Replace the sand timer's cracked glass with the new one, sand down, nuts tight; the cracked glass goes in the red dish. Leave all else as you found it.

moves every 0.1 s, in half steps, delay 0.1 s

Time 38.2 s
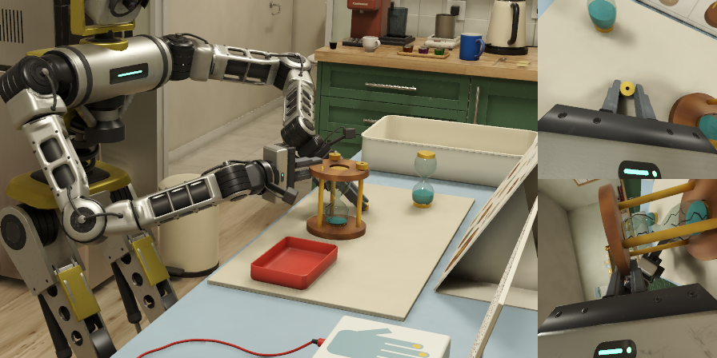C517 R530628696579500562500600500012e417648655 L558658722570570485480500402039e517599799

hold
L500492500
L500470500
L500448500510510502500
L499430501531530504500
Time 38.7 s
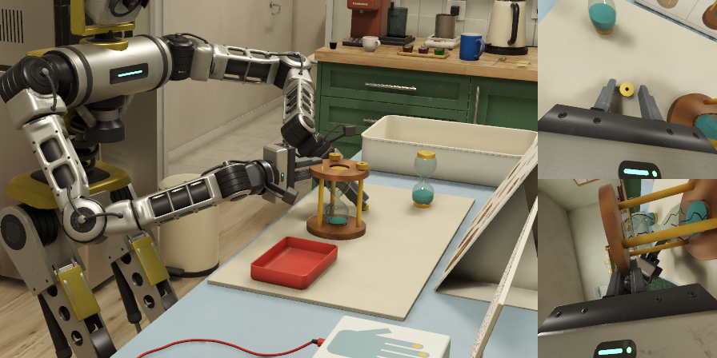C517 R530628696579500562500600500012e417648655 L558655722570570485480500402040e517598799

L497420500549552506500
L496422498562570508500
L496428501566580510500e500442494
L496430501566584510500
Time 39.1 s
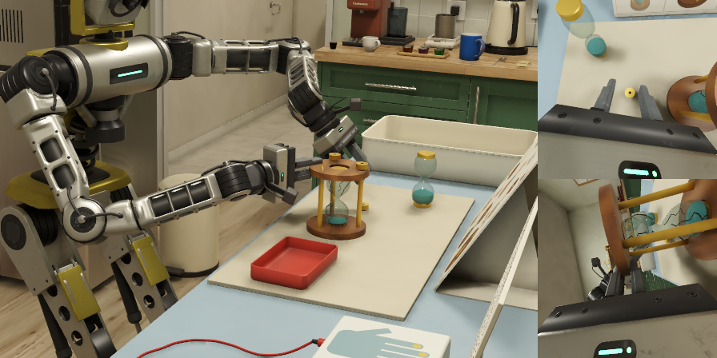C517 R530628696579500562500600500012e417648655 L557639722562577486447529421040e517588801

L496432498563588509500
L495438491559592511500
L495446483555594512500
L494458476550594513500
